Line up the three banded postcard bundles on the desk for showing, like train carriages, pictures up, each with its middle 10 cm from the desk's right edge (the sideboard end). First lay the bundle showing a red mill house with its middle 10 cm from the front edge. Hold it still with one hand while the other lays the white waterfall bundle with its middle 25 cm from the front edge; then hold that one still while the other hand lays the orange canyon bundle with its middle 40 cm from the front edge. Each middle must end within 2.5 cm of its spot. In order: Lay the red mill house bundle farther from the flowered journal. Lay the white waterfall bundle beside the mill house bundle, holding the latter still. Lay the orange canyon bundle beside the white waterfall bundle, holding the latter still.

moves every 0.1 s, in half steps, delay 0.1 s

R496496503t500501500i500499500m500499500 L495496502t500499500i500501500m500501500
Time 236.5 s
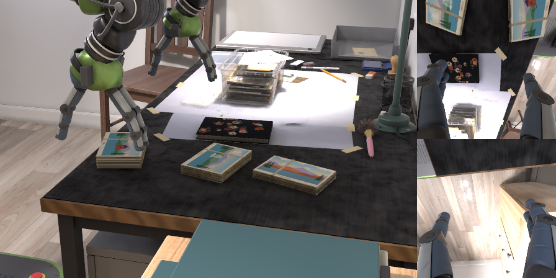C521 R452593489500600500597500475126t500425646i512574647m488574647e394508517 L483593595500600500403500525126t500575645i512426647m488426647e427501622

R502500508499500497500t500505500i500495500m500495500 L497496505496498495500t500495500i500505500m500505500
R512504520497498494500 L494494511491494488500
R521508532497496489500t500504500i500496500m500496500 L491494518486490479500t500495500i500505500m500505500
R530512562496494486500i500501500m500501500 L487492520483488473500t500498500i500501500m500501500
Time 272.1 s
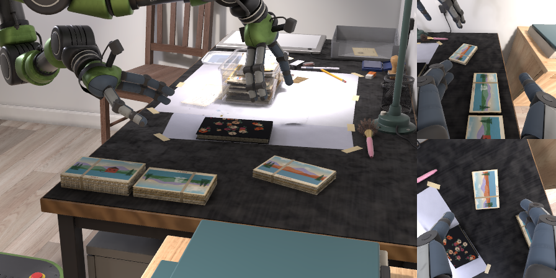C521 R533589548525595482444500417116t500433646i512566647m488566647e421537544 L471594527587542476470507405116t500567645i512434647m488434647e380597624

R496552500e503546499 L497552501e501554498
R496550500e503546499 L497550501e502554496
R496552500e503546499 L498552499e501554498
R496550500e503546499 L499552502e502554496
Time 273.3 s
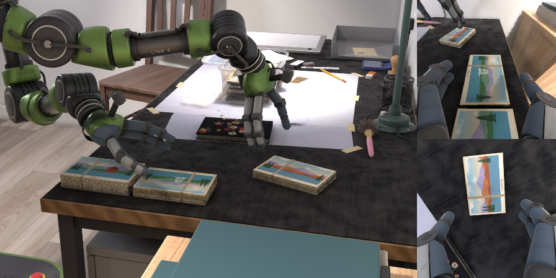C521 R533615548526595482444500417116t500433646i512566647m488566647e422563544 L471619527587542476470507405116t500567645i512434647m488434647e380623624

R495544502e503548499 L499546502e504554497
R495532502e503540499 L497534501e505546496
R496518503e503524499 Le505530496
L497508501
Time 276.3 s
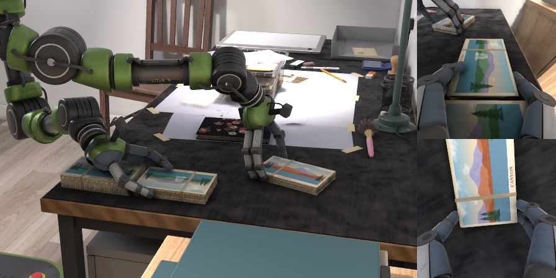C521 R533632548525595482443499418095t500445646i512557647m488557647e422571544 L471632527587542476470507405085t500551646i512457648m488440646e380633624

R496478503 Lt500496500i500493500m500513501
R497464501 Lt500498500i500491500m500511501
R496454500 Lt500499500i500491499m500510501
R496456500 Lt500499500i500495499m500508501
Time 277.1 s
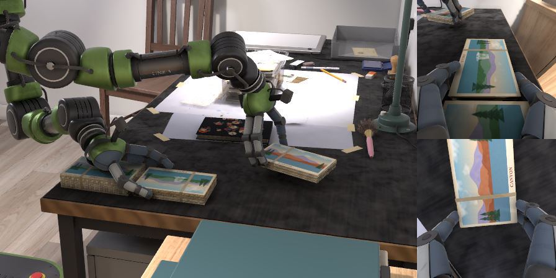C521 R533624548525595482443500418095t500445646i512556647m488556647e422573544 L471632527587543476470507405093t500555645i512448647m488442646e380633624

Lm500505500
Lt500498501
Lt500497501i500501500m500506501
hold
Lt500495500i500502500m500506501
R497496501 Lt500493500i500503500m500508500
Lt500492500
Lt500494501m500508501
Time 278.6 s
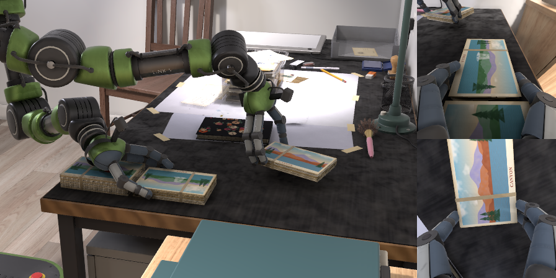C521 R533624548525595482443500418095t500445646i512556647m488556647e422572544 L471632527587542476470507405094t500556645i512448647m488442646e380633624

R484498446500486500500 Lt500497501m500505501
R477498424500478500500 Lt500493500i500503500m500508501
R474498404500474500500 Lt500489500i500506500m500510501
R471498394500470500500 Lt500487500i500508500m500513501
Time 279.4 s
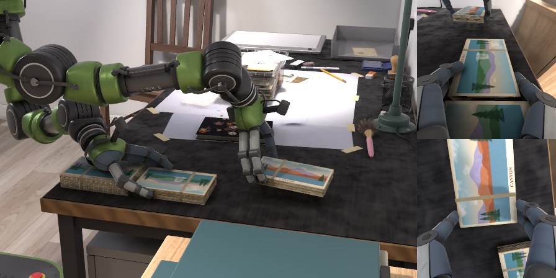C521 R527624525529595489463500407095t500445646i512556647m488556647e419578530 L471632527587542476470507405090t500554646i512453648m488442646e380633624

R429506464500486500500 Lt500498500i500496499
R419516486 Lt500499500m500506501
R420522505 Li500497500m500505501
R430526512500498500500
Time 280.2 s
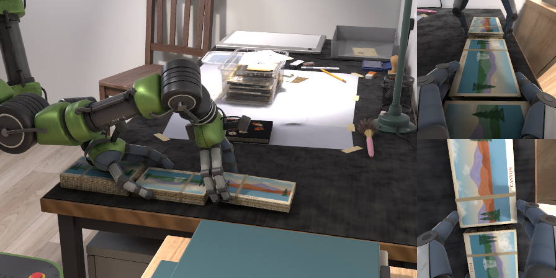C521 R507630518530595492473501404095t500445646i512556647m488556647e405601526 L471632527587542476470507405094t500556645i512447647m488442646e380633624

R494508503
Lt500495500i500501500
Lt500496500m500507501
Lt500497500i500499500m500506500
Lt500498500i500498500
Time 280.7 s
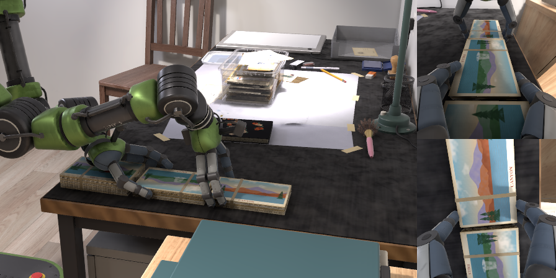C521 R506632519530595492473500404095t500445646i512556647m488556647e404603527 L471632527587542476470507405092t500555645i512449647m488442646e380633624

R497500501500500500500 Lm500505500
Li500498500
Rt500510501i500491501m500491501 Lt500498501i500498500m500504501
R499500502t500501500i500500501m500500501
Rt500499500i500502500m500502500
Rt500498500i500503500m500503500 Lt500496500i500501500m500506501
Rt500496500i500503500m500504500 Lt500492500i500504500m500509501
Rt500491500i500507500m500508500 Lt500489500i500507500m500512501
R497500501t500491500i500507500m500510500 Li500505500m500511501
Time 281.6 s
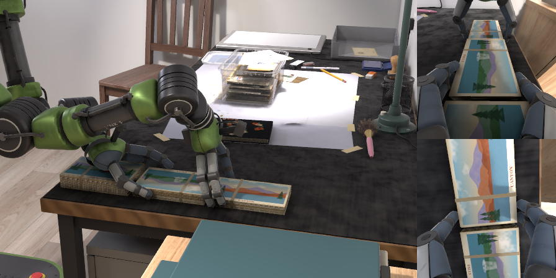C521 R506632519530595491473500404101t500442646i512559647m488559647e404603527 L471632527587542476470507405093t500555645i512447647m488443646e380633624

Rm500509500 Lt500494501i500501500m500509501
Rm500506499 Lt500497501i500498500m500508501
Lt500498501i500496500m500507501
R499488502 Lt500498500m500506501
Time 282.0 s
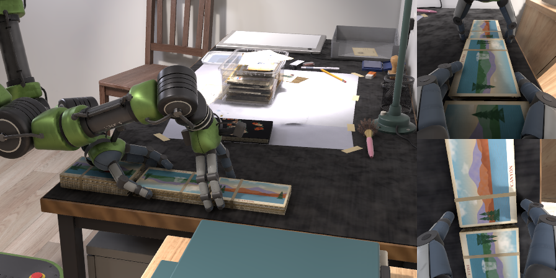C521 R506632519530595492473500404118t500433646i512566647m488570646e404603527 L471632527587542476470507405091t500555646i512451647m488442646e380633624

R499472502m500497500 Lt500498500i500497500
R498448499499500497500m500496501 Lt500498500m500505501
R496426498498500495500
R495404493497500489500 Lt500499500m500503500
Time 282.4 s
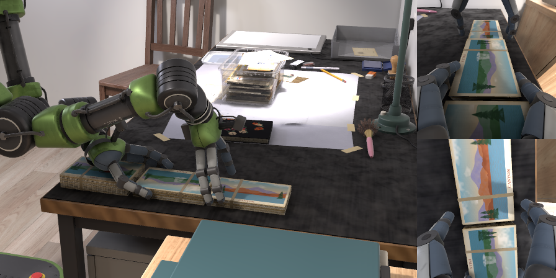C521 R506628519530595492473500404117t500433646i512566647m488568647e404602527 L471632527587542476470507405094t500556645i512448647m488442646e380633624

R493386487495500484500m500499500 Lt500499500i500501500m500500499
R492380485493500478500m500499500 Lt500501500i500499500m500498500
R492382482493500476500 Lt500503500i500497500m500497500
R492398485493500478500 Lt500504500i500496500m500496500
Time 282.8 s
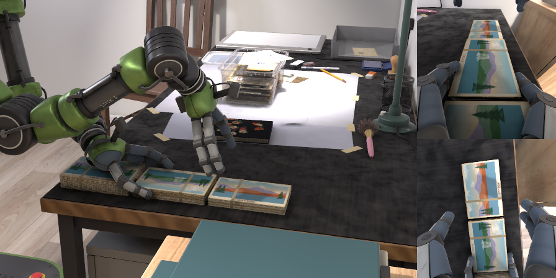C521 R505611516539592489473500404117t500433646i512566647m488566647e405601525 L471632527587542476470507405095t500556645i512447647m488441646e380633624

R493418487494500481500 Lt500508500i500490500m500492500
R495444493 Lt500509500i500489500m500490500
R496468495 Lm500494500
R496484498499500497500 L499492502
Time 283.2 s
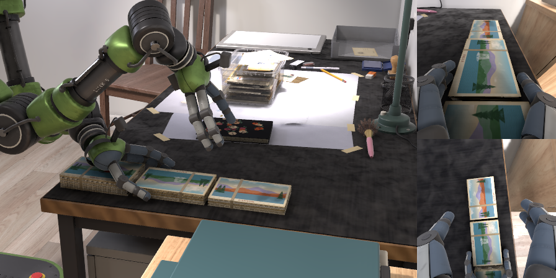C521 R505598514547587487473500404117t500433646i512566647m488566647e406600524 L471632527587542476470507405114t500565645i512437647m488431646e380633624

L499482502i500498499m500500501
L501470510m500501500
L504460522m500503500
L510460544m500503500
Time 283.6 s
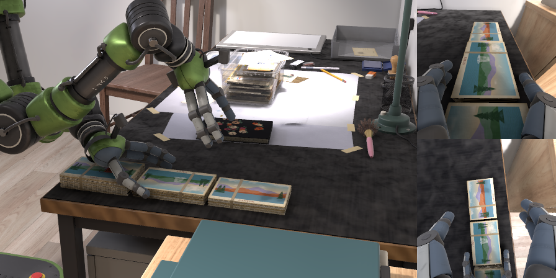C521 R504597514548587487473500404117t500433646i512566647m488566647e406599524 L472629528587542476470507405117t500567645i512435647m488431646e380633624

L515466569
L520474593
L526482612
L524484624
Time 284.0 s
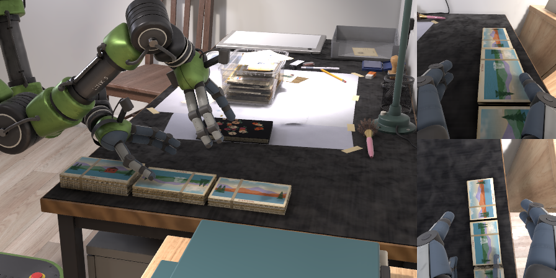C521 R504597514548587487473500404117t500433646i512566647m488566647e406600524 L474624538587542476470507405116t500567645i512434646m488433646e380634628

L521484629
L511478631
L503472629
L496466630501498498500
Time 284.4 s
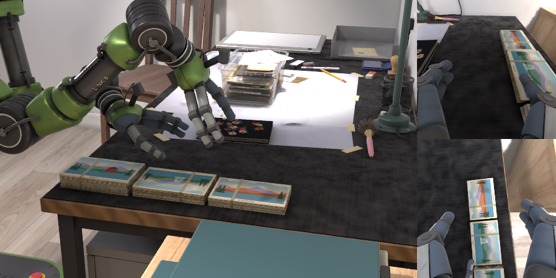C521 R504597514548587487473500404117t500433646i512566647m488566647e406600524 L478622558587542475470507405116t500567645i512434646m488433646e377637637

L490462629
L486460622
L485462612
L487468595
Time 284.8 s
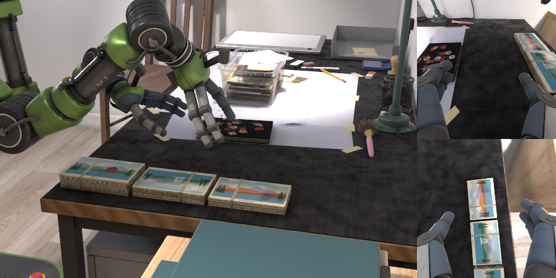C521 R504597514548587487473500404117t500433646i512566647m488566647e406599524 L477616578587542476470507405116t500567645i512434646m488433646e371639644

L489474576
L493482551
L496490529
L498496512
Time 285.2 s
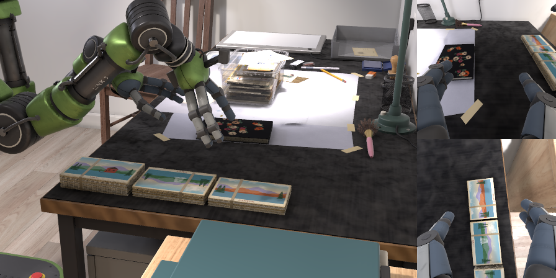C521 R504597514548587487473500404117t500433646i512566647m488566647e406599524 L475612590588542476470507405116t500567645i512434646m488433646e369639648

hold
L497498501
hold
hold
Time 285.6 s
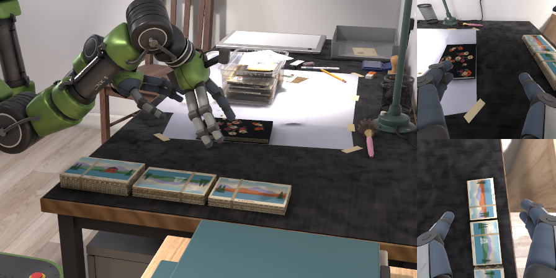C521 R505597514548587486473500404117t500433646i512566647m488566647e406599524 L475612591588542476471507405116t500567645i512434646m488433646e368639648

hold
hold
hold
hold
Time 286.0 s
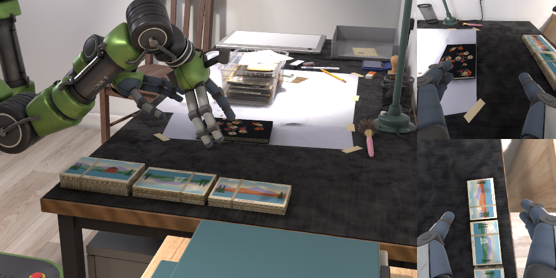C521 R505597514548587486473500404117t500433646i512566647m488566647e406599524 L475612591588542476471507405116t500567645i512434646m488433646e368639648

done
